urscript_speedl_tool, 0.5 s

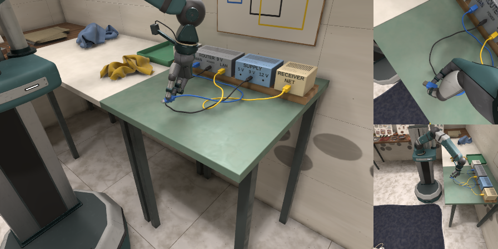R -71 350 663, -43 72 -55, 26 67 69, 4, tips 15 32 124, 17 59 125, 6 45 63. Base. Camera 417, -4 56 83, 100 7 0

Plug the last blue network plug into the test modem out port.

speedl(in_tool([-0.012, 0.011, -0.029, -0.50, 0.37, 1.14]), a=5)
rq_move(255)
set_thumb([0.000, 0.000, 0.000])
set_index([0.000, 0.000, 0.000])
set_middle([0.000, 0.000, 0.000])
set_base([0.000, 0.000, 0.000])
